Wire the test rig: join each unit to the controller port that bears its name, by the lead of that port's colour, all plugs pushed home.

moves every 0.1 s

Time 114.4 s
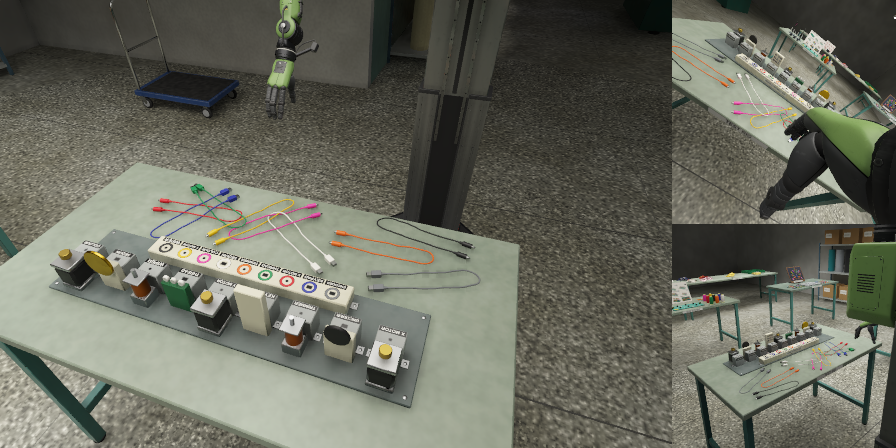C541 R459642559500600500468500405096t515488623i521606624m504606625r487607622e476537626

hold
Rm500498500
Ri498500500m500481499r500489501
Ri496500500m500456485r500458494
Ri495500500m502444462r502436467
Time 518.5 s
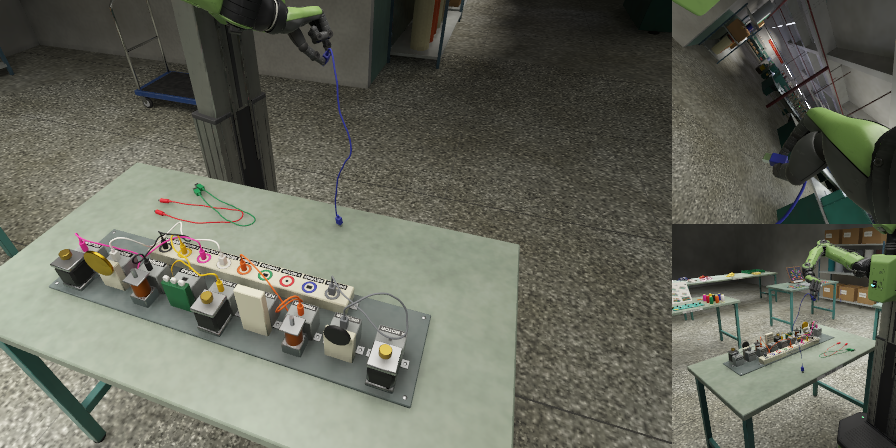C541 R492579491554584507552460575004t516533624i516560625m507545563r490543556e390517465

R499501499 B500500500
R500511487503501499500
R498522474505503498500
R494533463506505497500
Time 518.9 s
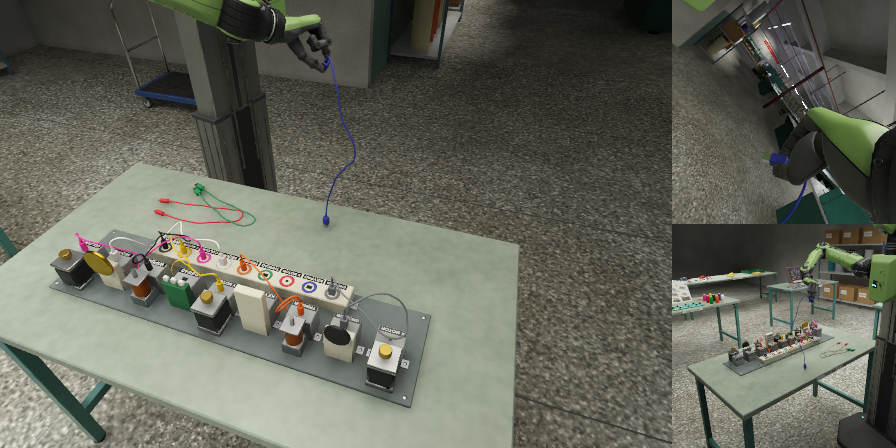C541 R492583486555583509553456573004t516533624i516560625m507545563r490543556e388524464

R488540457506507496500
R485543456504510495500
R485543457500513494500t501510497i502490496
R485543459497515494500t501512497i502488496
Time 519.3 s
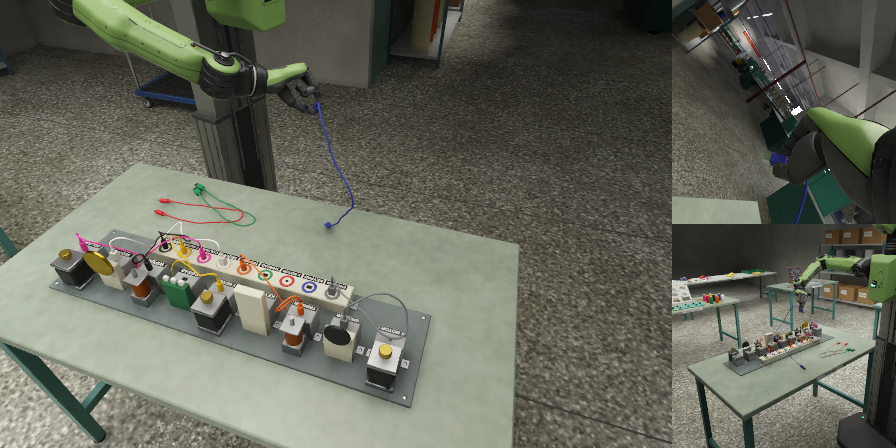C541 R486601467563578506559448562004t516533624i516560625m507545563r490543556e381544464

R485542459494517494500t501514496i502487495
R485542458492519495500t501516495i502485495
R484542458490521496500t502518494i503483494
R484541459489522498500t502518493i503483493
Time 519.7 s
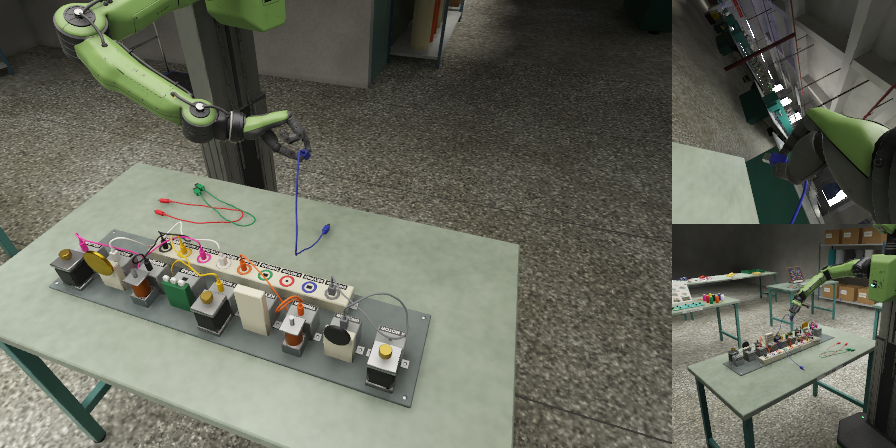C541 R479619447567571480570448550003t516534624i516559625m507545563r490543556e373563471

R484541459488524500500
R485540459488525502500
R485539459488526504500
R485538459488526507500
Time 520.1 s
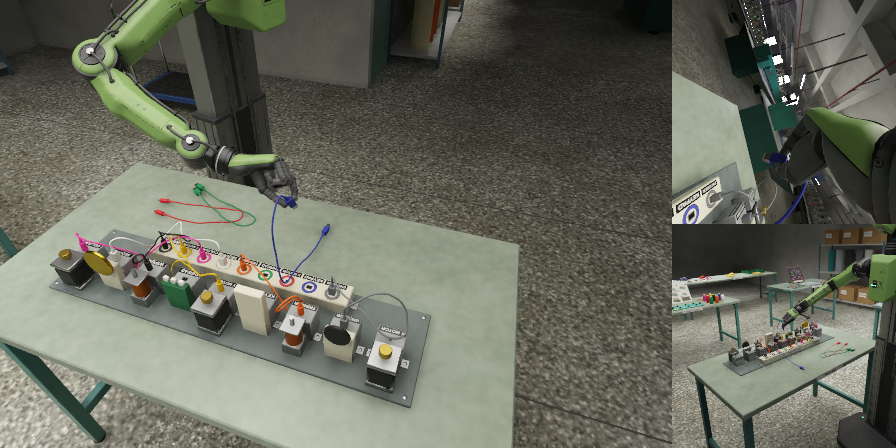C541 R471637428552566445585457529003t517534624i516559624m507545563r490543556e371583481

R486537459489527510500
R487535460492527513500
R487534461494526514500
R488532461497524516500
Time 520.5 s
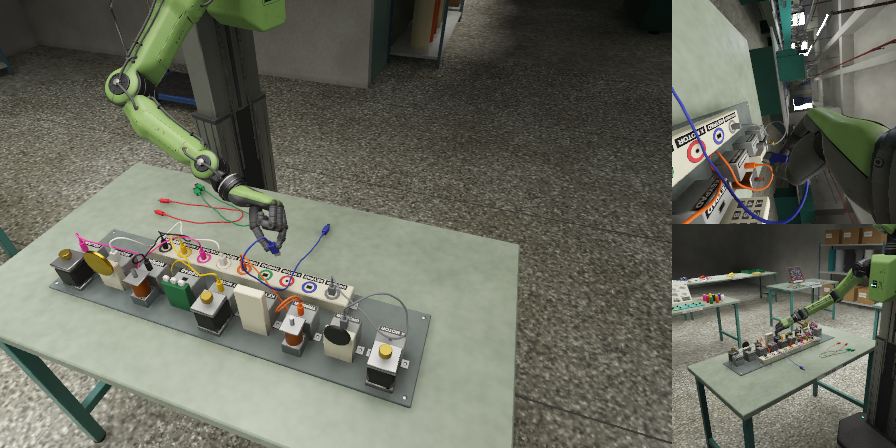C541 R463653410514563424597475497003t517534624i516559624m507545563r490543556e380601489

R489529463500523517500
R492523472503519516500
R496517481504514513500
R499508490503508507500
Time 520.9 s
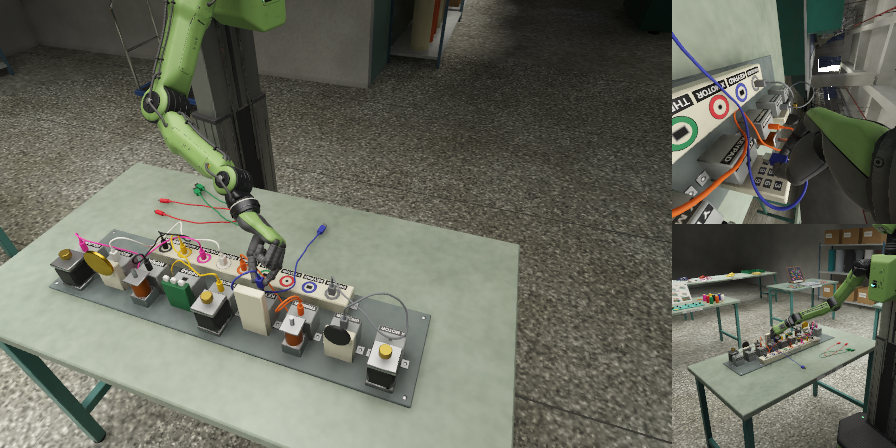C541 R458664398478565427595498470003t517534624i516559624m507545563r490543556e396610490

hold
R499498499t500515495i502485494
Rt499509498i501491497
Rt499507499i501493498
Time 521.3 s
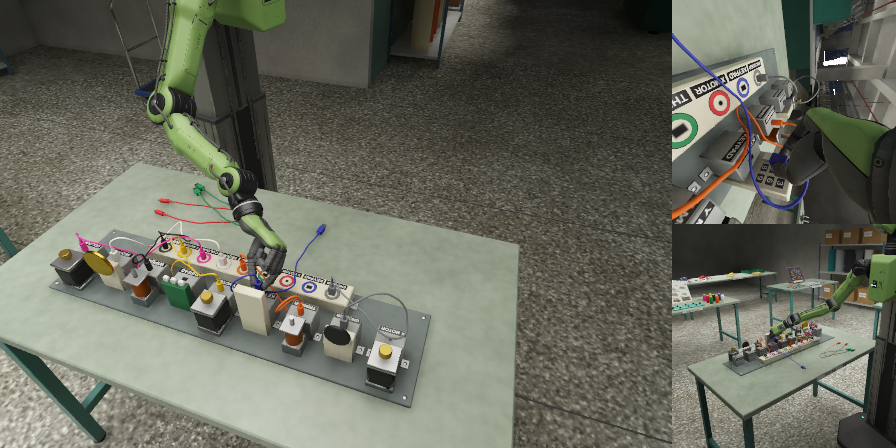C541 R457665398475565428595500467003t517534624i516559624m507545563r490543556e398610489

Rt500507498
hold
hold
R500499500
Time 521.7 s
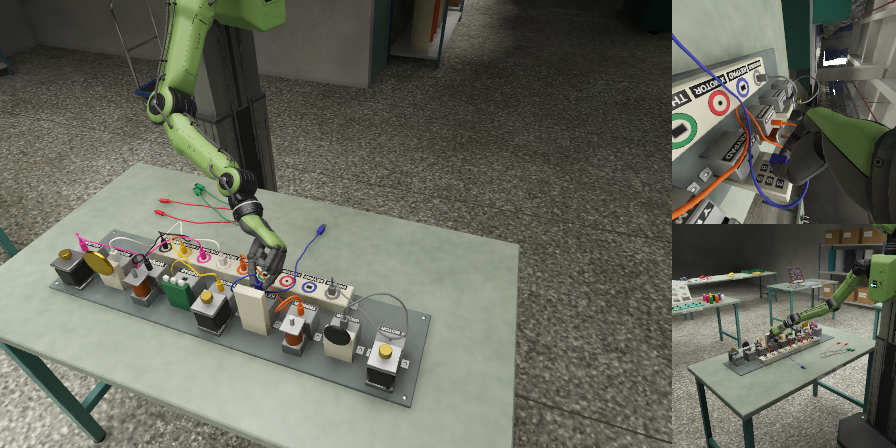C541 R457665398475565428595500467004t516533624i516560625m507545563r490543556e398610489

hold
R500500500500500501500
hold
R499502500499498501500
R497506499497495503500
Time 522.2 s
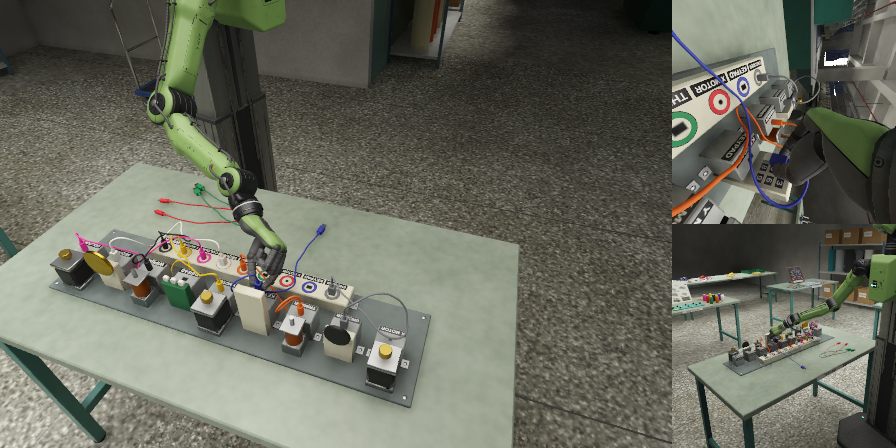C541 R457665397475565428595501468004t516533624i516560625m507545563r490543556e398610489

R497510499497495504500
R499510500499497502500
R500508501
R500505500
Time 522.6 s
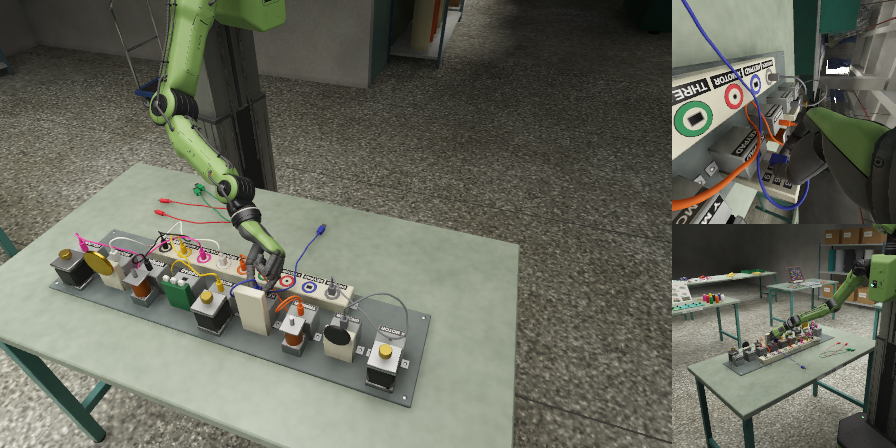C541 R456669397477562425596504473004t516533624i516560625m507545563r490543556e399611490

R500503500
hold
hold
hold
R500501500500500499500t501511497i502490497
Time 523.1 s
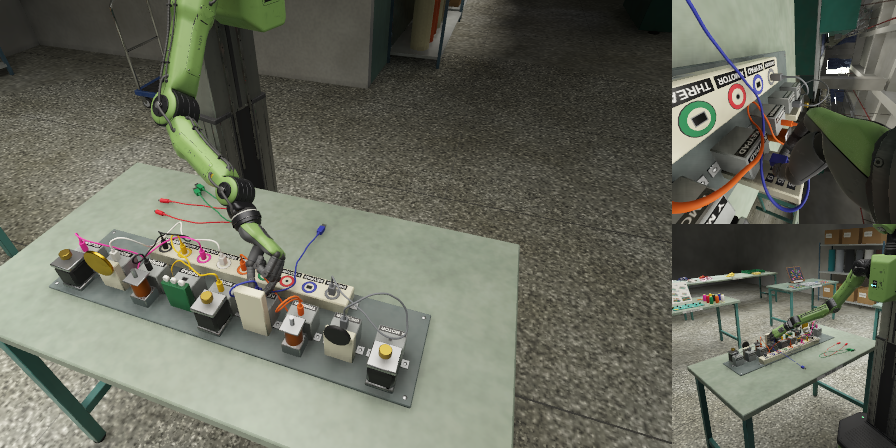C541 R456670397477562425596504473004t516533624i516560625m507545563r490543556e400612490

R499502500501501498500i502489496
R499504500501501498500t501512496
R500505500i501488496
R501504501
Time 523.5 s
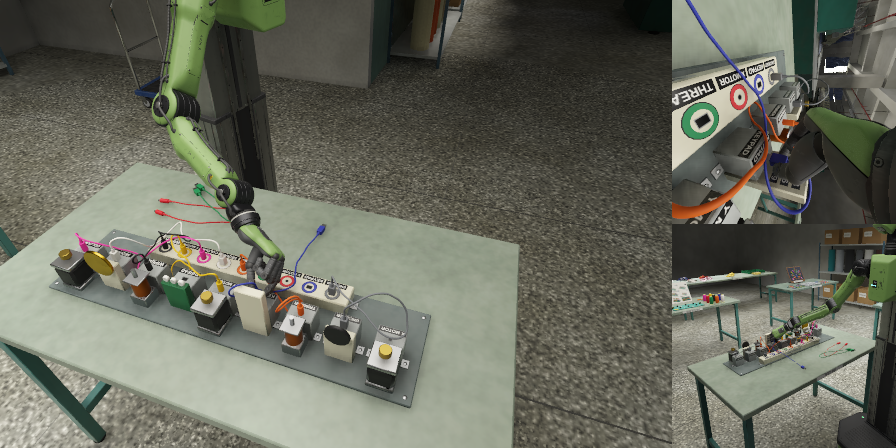C541 R456671397478563426596502473004t516534624i516559625m507545563r490543556e400612490

R500503501
R499504501t502513496i502487495
R498504500t503516495i503484494
R498504500t503518494i503481493
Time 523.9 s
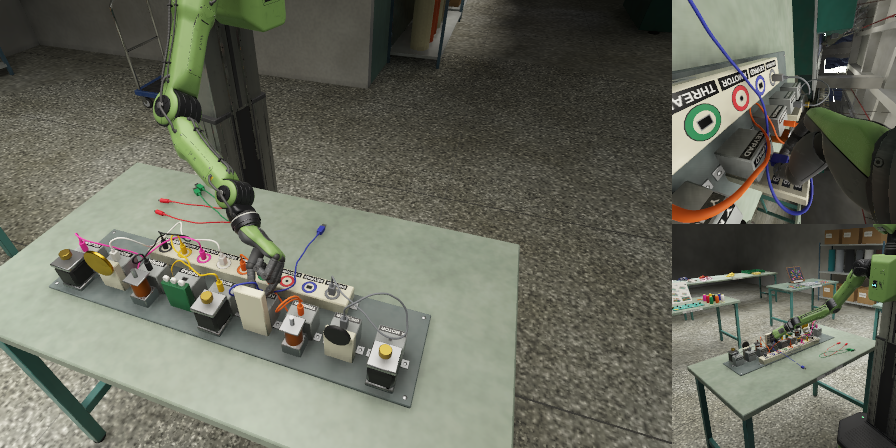C541 R456672397478563425596501473003t516534624i516560625m507545563r490543556e401612491

Rt504521492i504479491
Rt504523491i505476489
Rt504525490i505474488
hold
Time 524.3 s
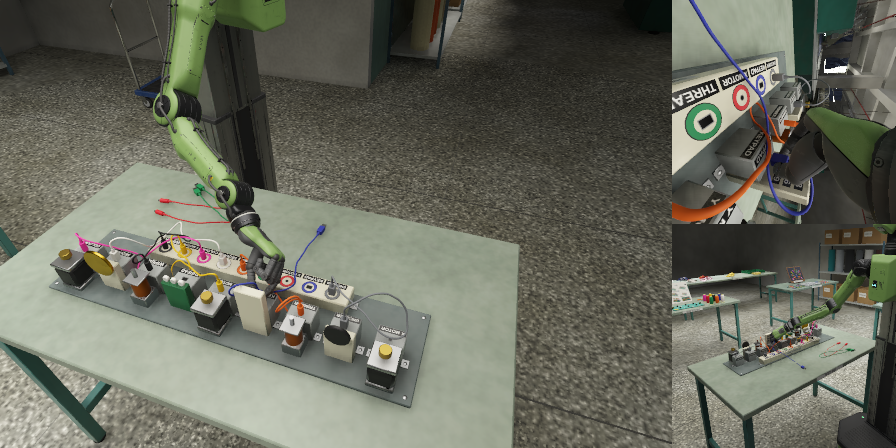C541 R456672397478563425596501473002t516535624i516559625m507545563r490543556e401612491

R497505501
R495508502501500500500
R495509502
R496508502
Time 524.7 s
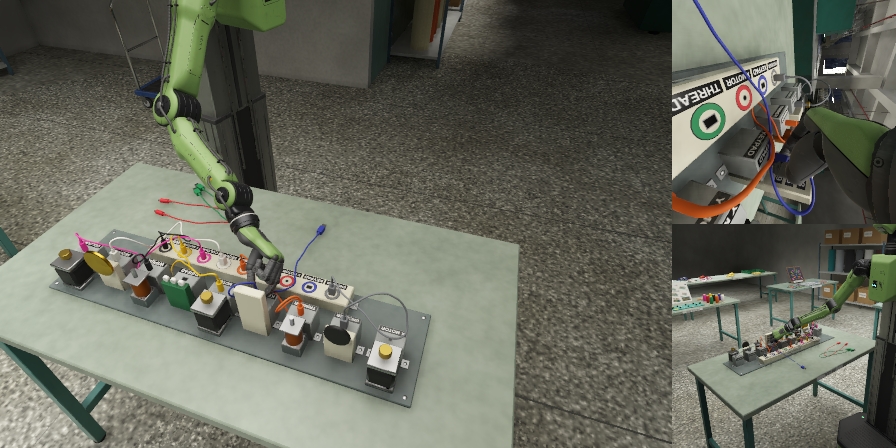C541 R456673397479563425596501473002t517535624i516560625m507545563r490543556e400612491

R496508502501500501500
hold
R496507501
hold
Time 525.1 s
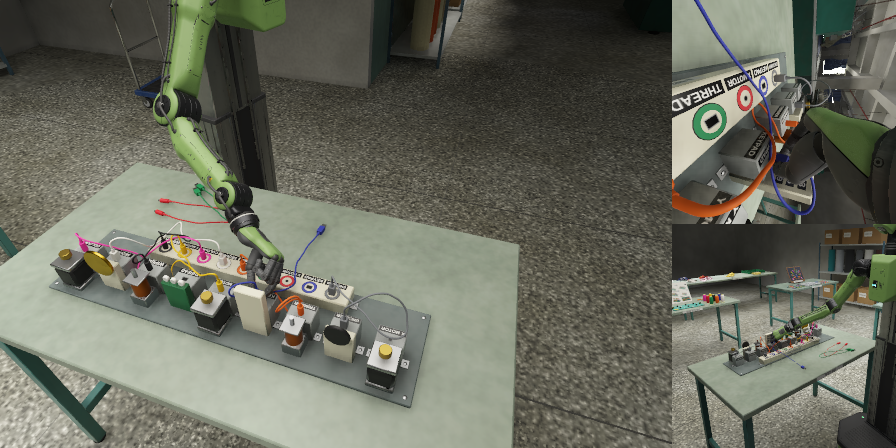C541 R456673398479563425596501474002t516535624i516560625m507545563r490543556e400612491

Rt502519493i503480492
R498504499500500500500t501507498i501493498
R500501498t500499500i500501500
R501501497t500498500i500502500
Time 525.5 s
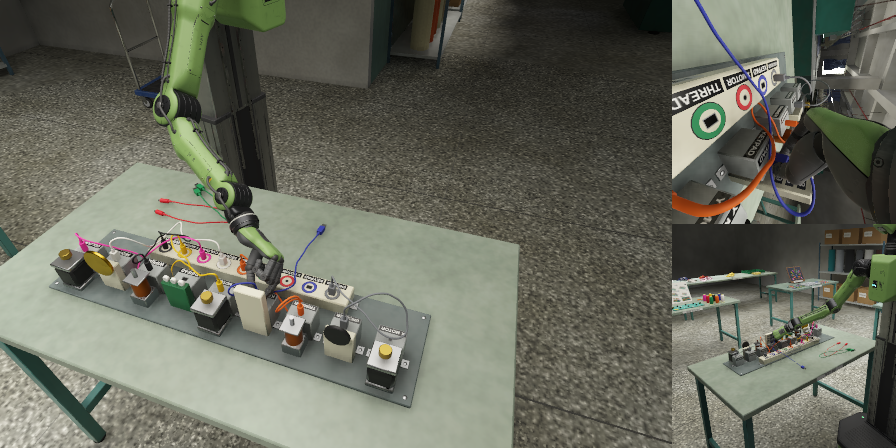C541 R456673397479563425596500474004t516534624i515561625m507545563r490543556e400612491

R501501497500500500500t500497500i500503500
R501499499t500497500
R501496500i500502500
R500492500i500499500
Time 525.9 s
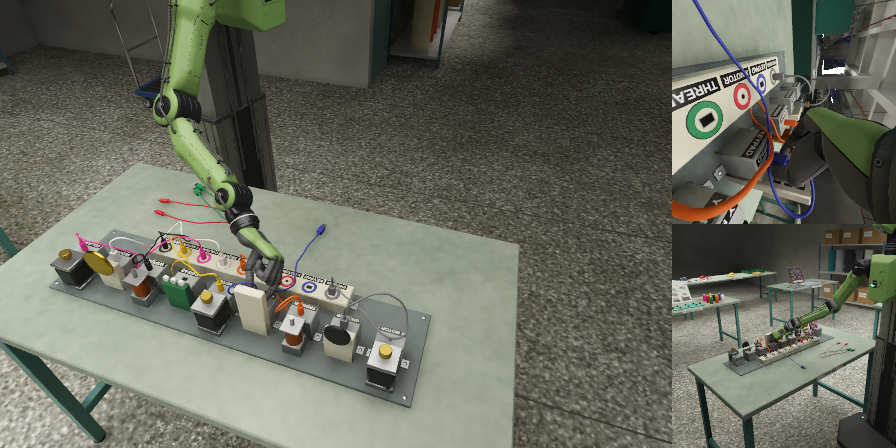C541 R456672397479563425596500474009t516531624i516564625m507545563r490543556e401612491

R500489500500501500500t500498500i499500500m500500502r500499503
R500489500t499498500i499501500m500499507r500497506
R500491501t499498500i500502500m500500506r500498507
Rm500500503r500498506
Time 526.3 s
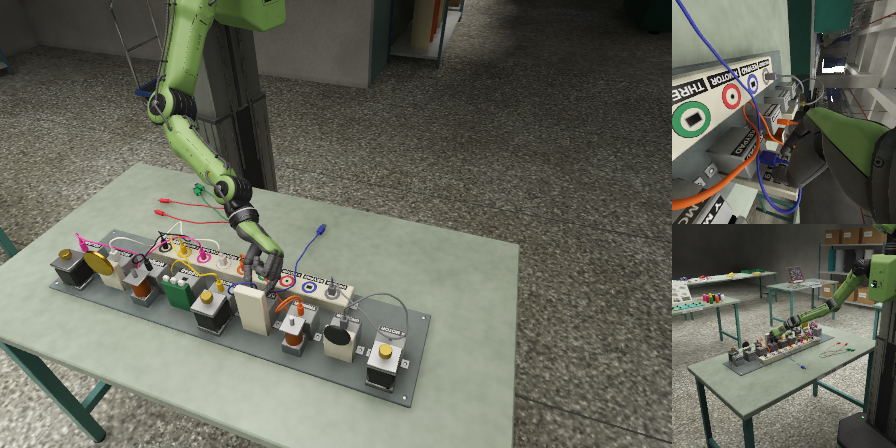C541 R456668397479563425596500473011t516529624i515565625m507544568r490541561e398611490

R500498500m500498504r500500505
Rm500499504
Rm500499504
Rt500503500i500497500m499501503r500500501
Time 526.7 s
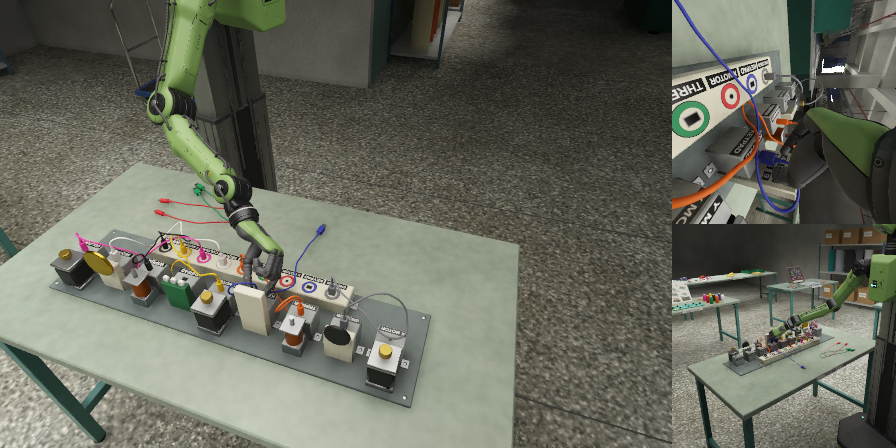C541 R456668397479563425596500473011t515528624i515566625m507543572r490541566e398611490

R501499500500500500500t500504500i501491500
hold
Rt499503500i500496500
Rt500503500i500498500
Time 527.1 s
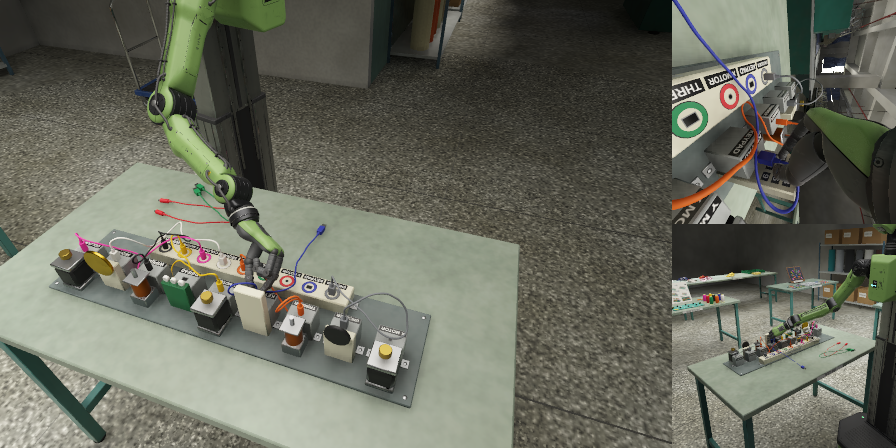C541 R456668397479563425596500473003t515533624i516558625m506543574r490540566e398611490

R500501500
Rt500503500
Rt500501500i500498500
R500501501t500506498i501493498m500500499r500500498
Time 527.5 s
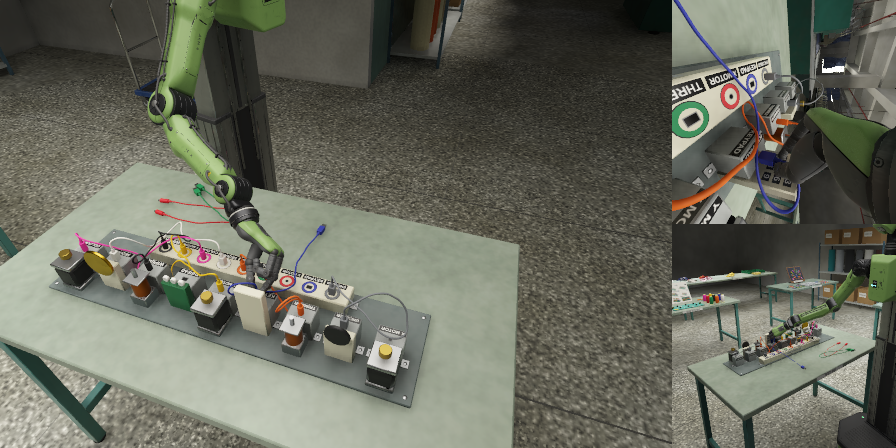C541 R456668397479563425596500473000t515535624i516556625m506543574r490540566e398611490

R499503501t500501500i500499500m500500501r500500499
R498506502500499500500t501507498i501494498m500500499r500500499
R498507502t502512496i502488495m501500497r500500497
R497508502t502516495i503484494
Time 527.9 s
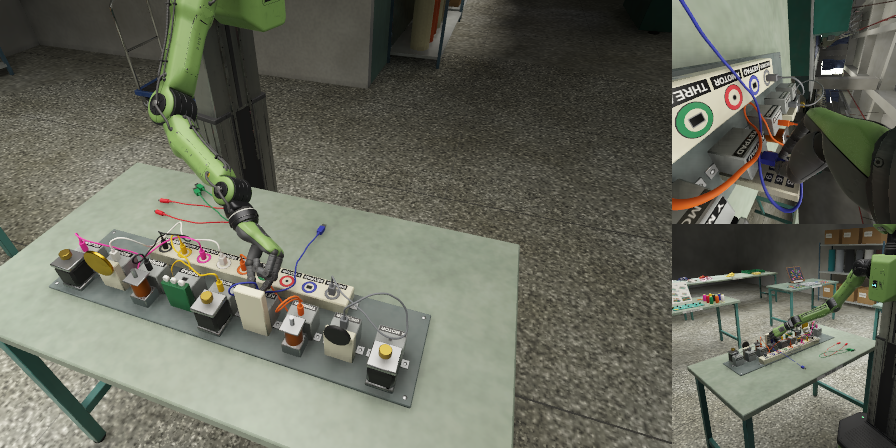C541 R456669397480562424597499474000t515538623i516555625m506543572r490540564e398611490

R496511502m500500497r500500497
R495513502501500501500t502514495m500500497r500500497
R494515502t502514495m500500497
R493516502t502511496i502485494m500500497r500500497
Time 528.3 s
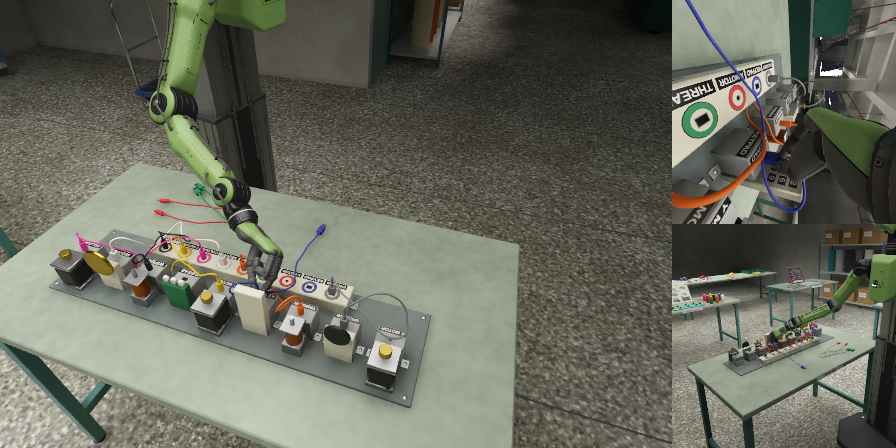C541 R456670397481562424597499475000t514540623i516556626m507544568r490540560e398611490

R494517502502500501500t502509497i502487495m500500497r500501497
R493517503t502506498i502489496m500500497
R493517504t502505498i501491497m500500497r500501498
Rt502505499m500500497r500501498
Ri502490497m500501498
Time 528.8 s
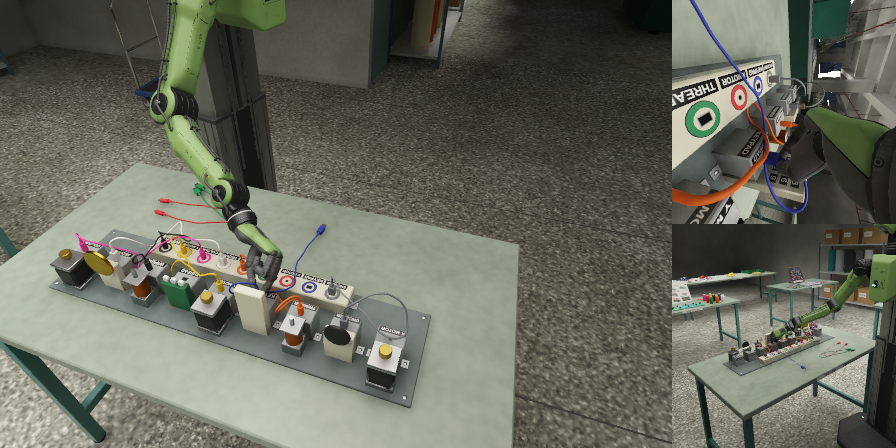C541 R456670397482562423597498476000t513539623i516557626m507544564r490542556e399611491

Rt503508498i502488496r500501499
R494516502m500501499
R498509499501501501500t502502499i501493498m500500502r500500502
R501503496500500500500t502492500i500504499m500497504r500498506
R502502498t501486501i499512500m500499509r500499507
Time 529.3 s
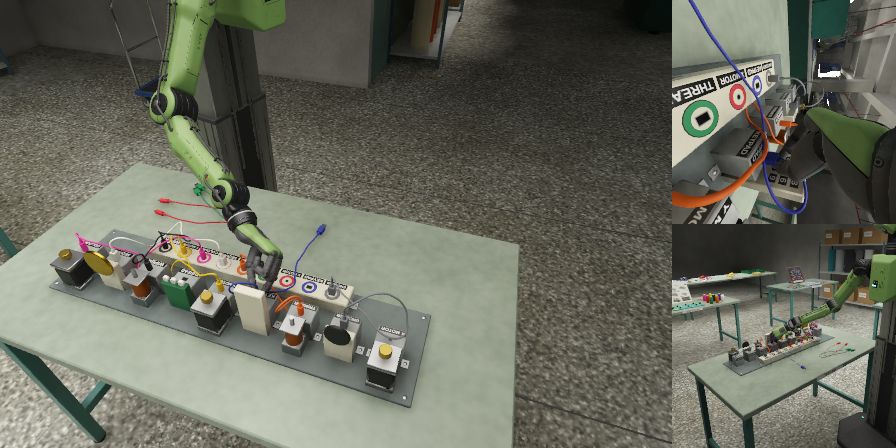C541 R456670397483562423597497476000t514537623i516556625m507544565r490542558e399611490

R502501503t501486501i499514500m500500508r500500507
R502497509501499500500t501488501i499512501m500501506r500499505
R502493513500498500500t501495500i500504500
R503491516500497500500t500499500m500500502
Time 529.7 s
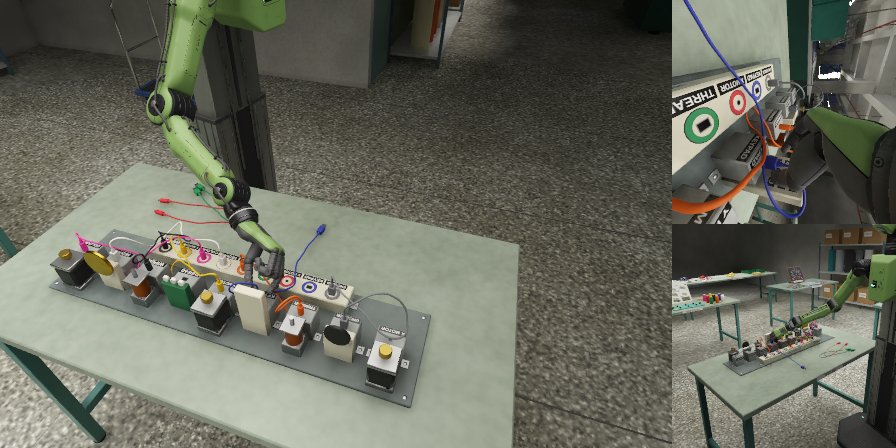C541 R457669400484562423597498478019t515523624i515570626m507544573r490540565e396611492

R503492516501498500500t500501500i500499500
R502495510501499500500
Rt500501500
hold
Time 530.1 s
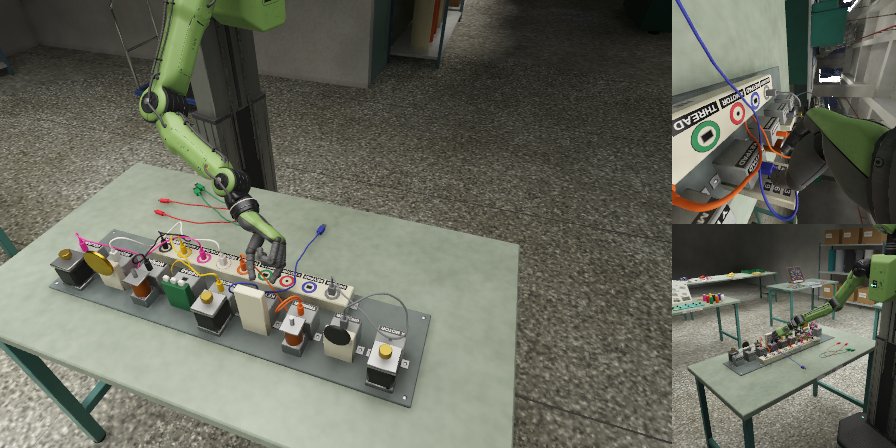C541 R458667404485563424598498479017t515524624i515569626m507544574r490540566e392611493

hold
R501496504
R502491509500499500500
R502489511501499501500
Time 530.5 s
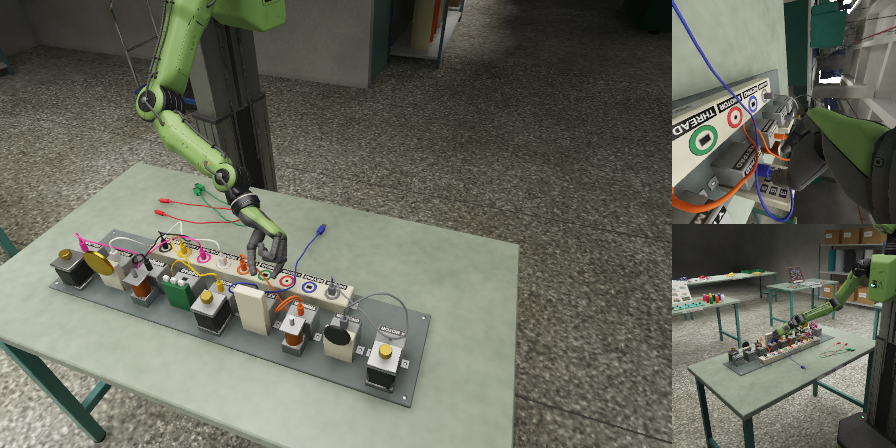C541 R459665406486563424598498480017t515524624i515569626m507544574r490540566e390610493

R501490510
R501494506
hold
hold
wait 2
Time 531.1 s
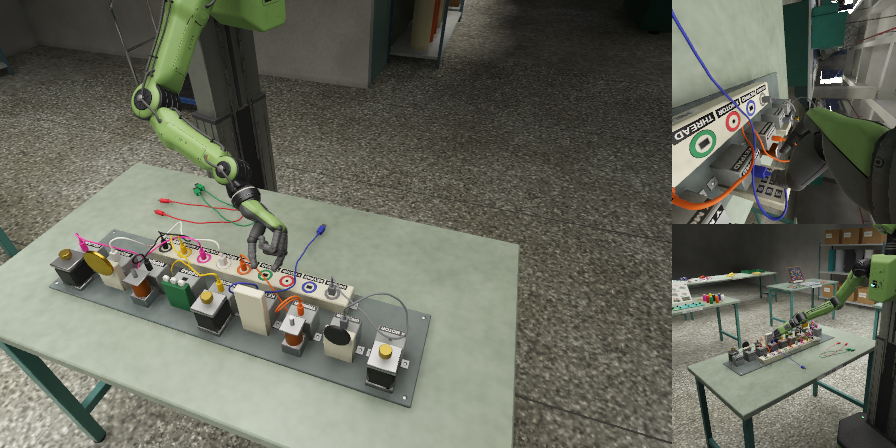C541 R459663408486564424598499480017t515524624i515569626m507544574r490540566e388609493

R494491509501500500500
R486483520503499501500
R475478531505499503500
R470479537508499503500
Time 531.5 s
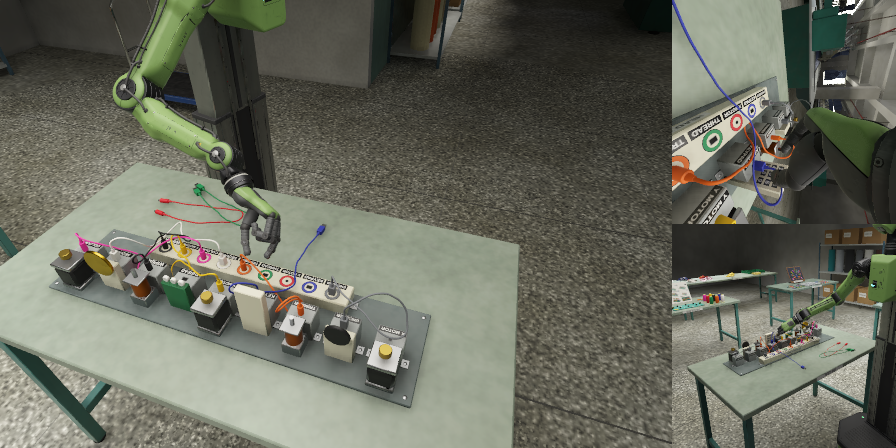C541 R453657416485566427598502481017t515524624i515569626m507544574r490540566e377600491

R478487535511499497500
R491496529514498491500
R501502524518498486500
R505504521521498483500
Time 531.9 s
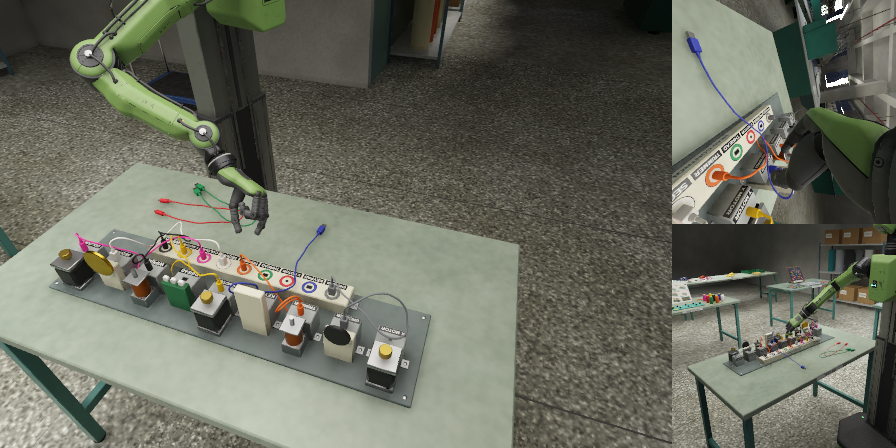C541 R448654430495581441598494484017t515524624i515569626m507544574r490540566e366580483

R505503520523498482500
R504501521525499483500
R503498521526500485500
R502496520527500487500
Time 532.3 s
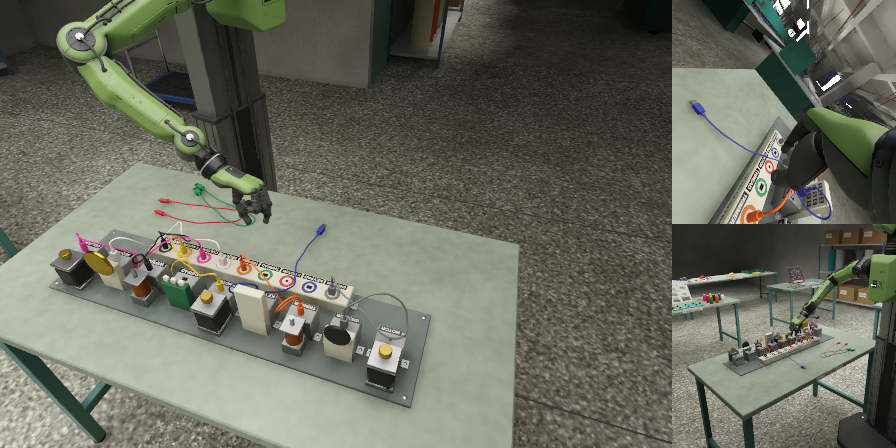C541 R451655440518595474595476480017t515524624i515569626m507544574r490540566e366571479

R500493520528500489500
R499491521529500491500
R498488521529500493500
R497487521529500494500
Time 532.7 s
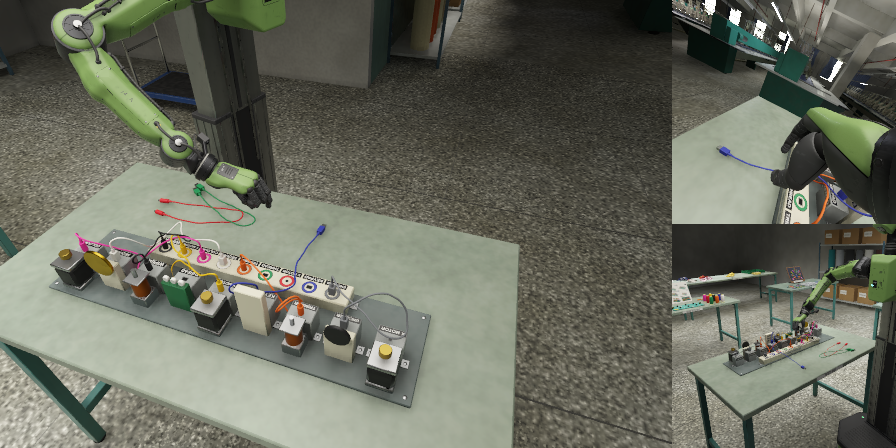C541 R451652450532594515591474469017t515524624i515569626m507544574r490540566e368564475

R496485521530501496500
R496483521530500498500
R495481521530500499500
R494480520530500500500
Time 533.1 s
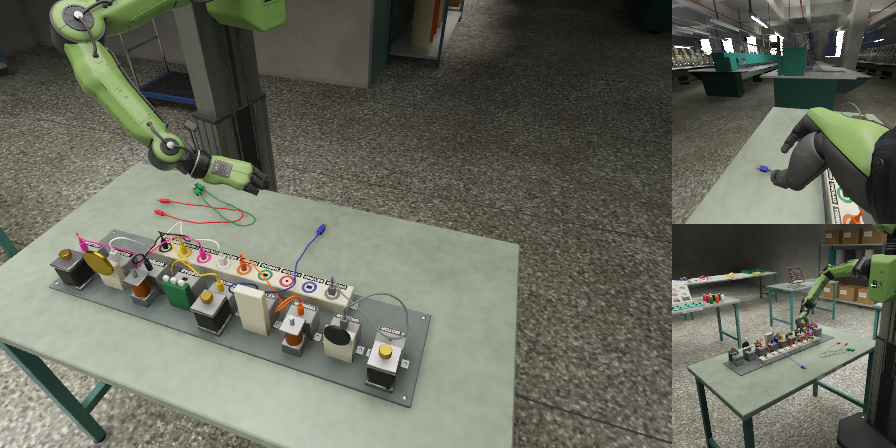C541 R450645460535580549590484460017t515524624i515569626m507544574r490540566e370559472

R494483517525500502500
R495486513519499502500
R498492507511499501500
R499497502
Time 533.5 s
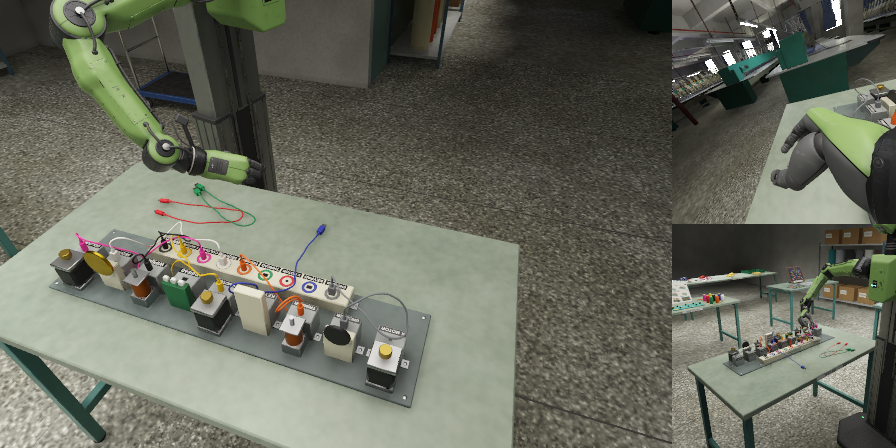C541 R448637467534559574591501458017t515524624i515569626m507544574r490540566e372557470

hold
hold
B501500501
B510500510
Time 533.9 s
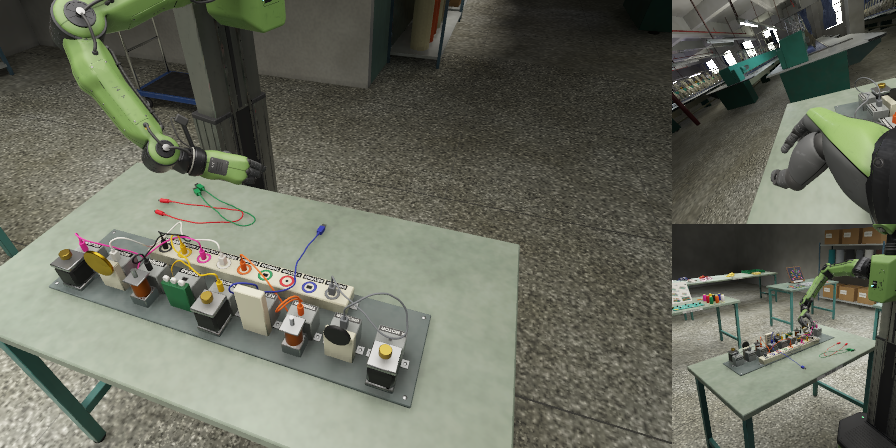C541 R448637467534558574591501458017t515524624i515569626m507544574r490540566e372557470

B525501526
R504500499 B538501540
B542502544
R506501499 B537501538
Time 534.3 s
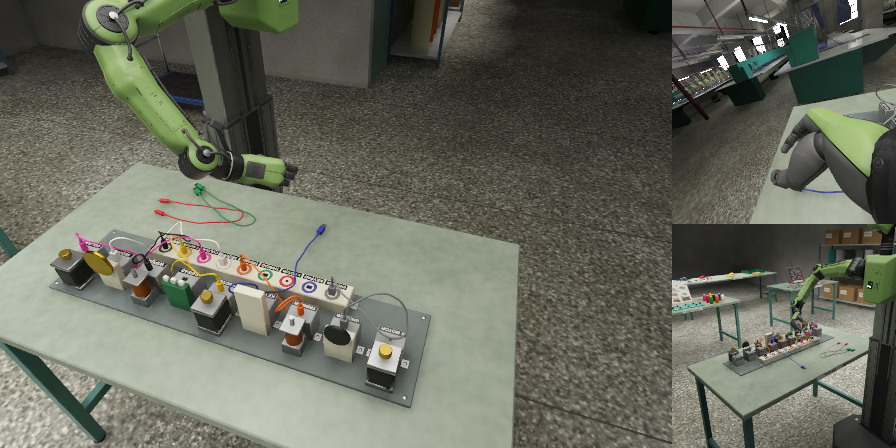C541 R472637462526559577595501467017t515524624i515569626m507544574r490540566e396557458

B522501523
hold
hold
hold
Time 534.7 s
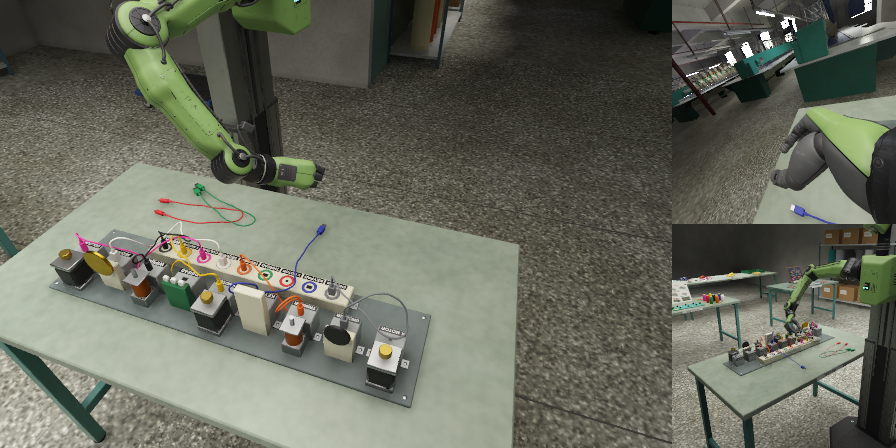C541 R481637462523559578596501472017t515524624i515569626m507544574r490540566e406557454

hold
hold
R503501499
hold
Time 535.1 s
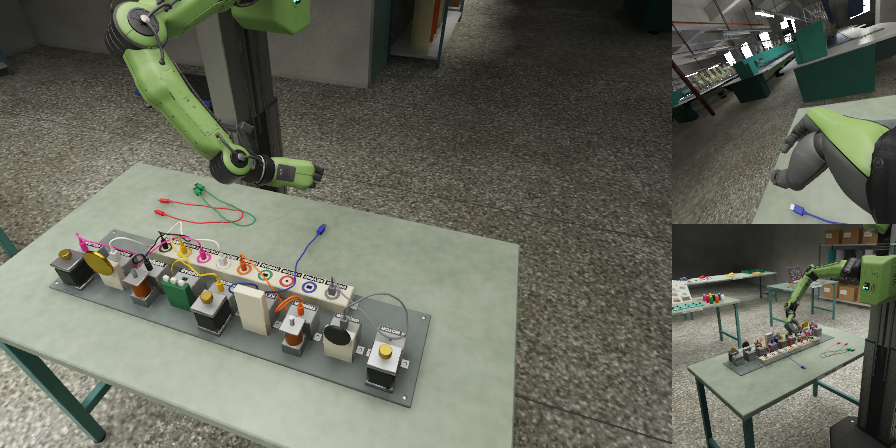C541 R482638462523559578596501471017t515524624i515569626m507544574r490540566e406557454

hold
hold
hold
R502502500
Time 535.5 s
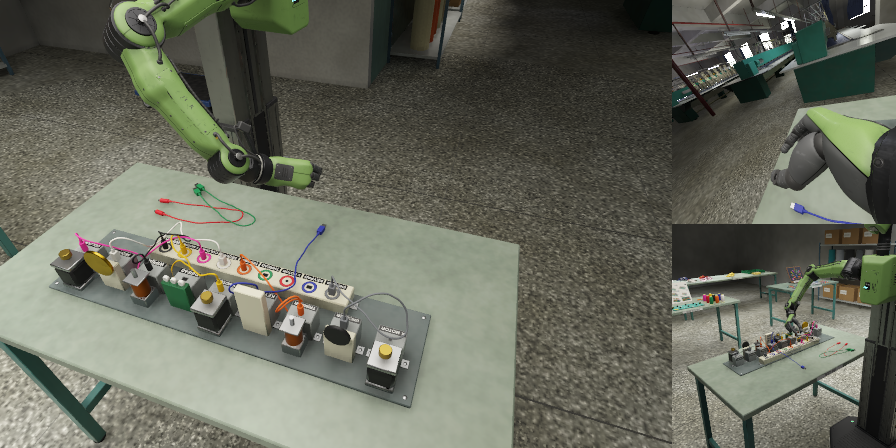C541 R481637462523559578596501471017t515524624i515569626m507544574r490540566e406557454

R500505500e500505500
R499510500e500511500
R500516500e500516500
R501522500e500521500
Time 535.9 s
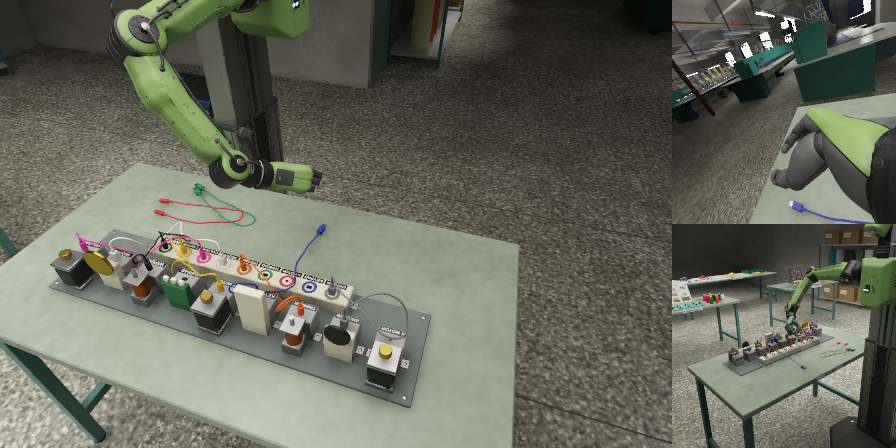C541 R481642462523559578596501471017t515524624i515569626m507544574r490540566e406561454

R501526500e499523501
R501529500e498524501
R501527500e498523501
R501524500e500522500
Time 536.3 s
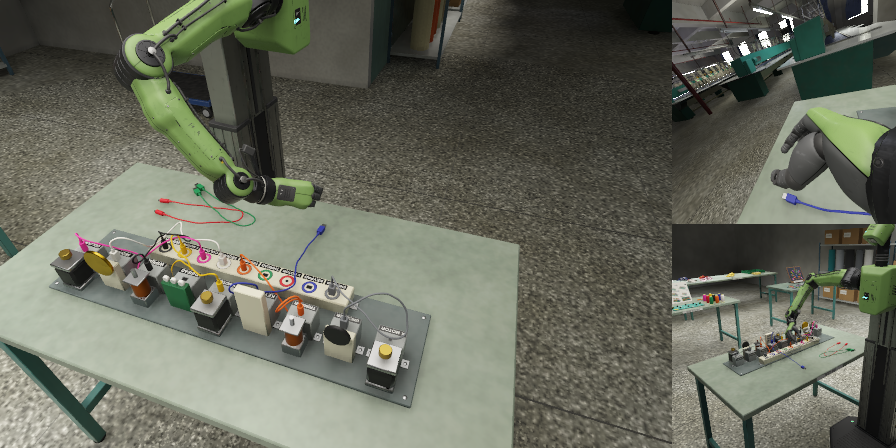C541 R481653462523560577595501470017t515524624i515569626m507544574r490540566e405572454

R501524499e500522500
R501524499e500522500
R501524500e500522500
R501525500e500522500
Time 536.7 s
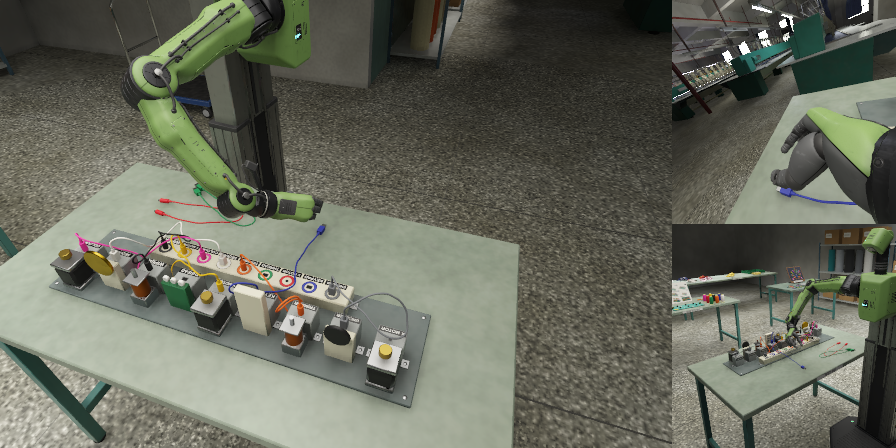C541 R481663462523559577596501470017t515524624i515569626m507544574r490540566e405582454

R501524500e500522500
R502524499e500522500
R502524499e500522500
R501525499e500522500
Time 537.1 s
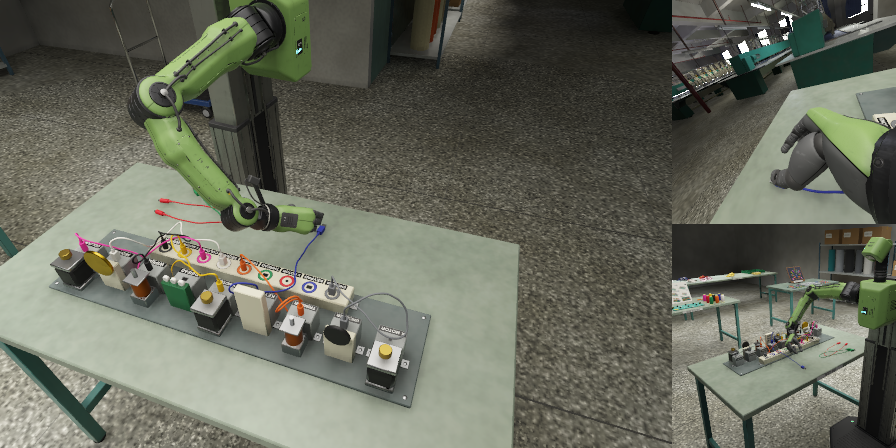C541 R481673462523560577595501470017t515524624i515569626m507544574r490540566e405592454

R501524500e500522500
R501523500e500522500
R502520500e501521499
R501514499e502516499
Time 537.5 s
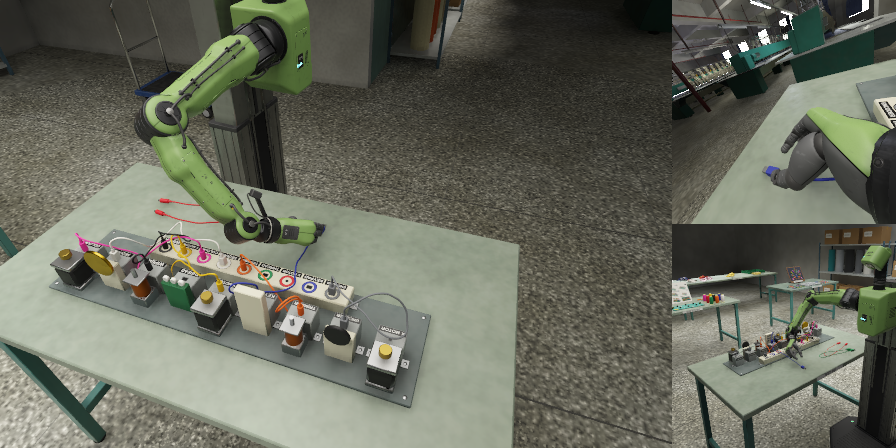C541 R481682462523559577596501471017t515524624i515569626m507544574r490540566e406602454

R501507499e501508499
hold
hold
hold
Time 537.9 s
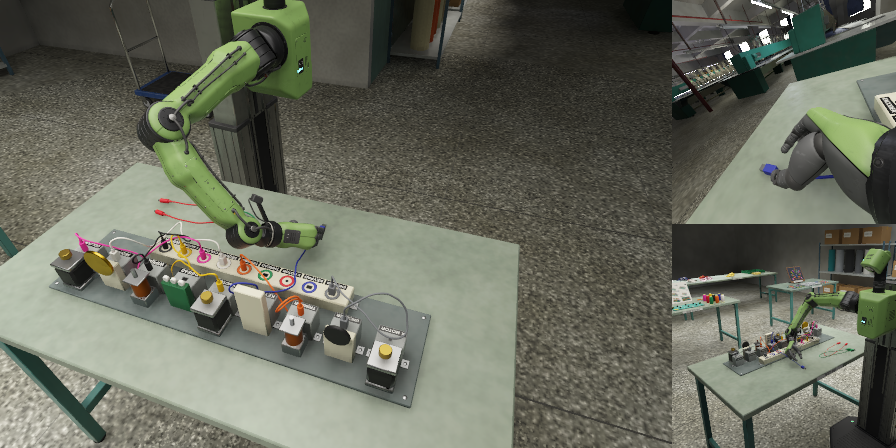C541 R481684462523559578596501471017t515524624i515569626m507544574r490540566e406604454

hold
R504508511502507499500
R509516521502514499500
R509516522497511501500
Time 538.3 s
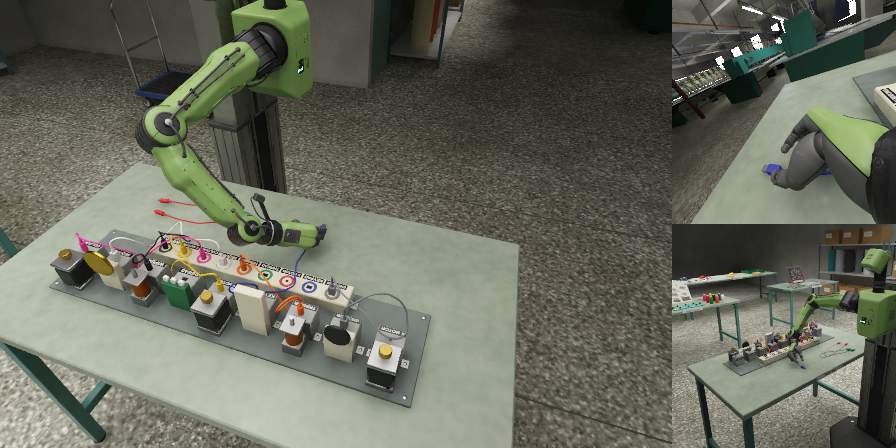C541 R484687466531557576592501462017t515524624i515569626m507544574r490540566e402608457

R507513516491504503500
R505512510489501505500
R502511505490500505500
R500507502492500503500
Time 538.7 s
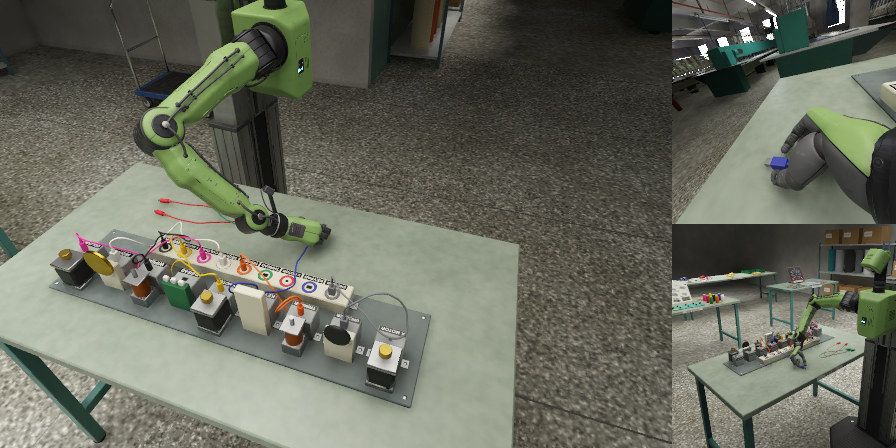C541 R486693471530569566591501458017t515524624i515569626m507544574r490540566e401609458

R500504501495500502500
hold
Rt499500500
hold
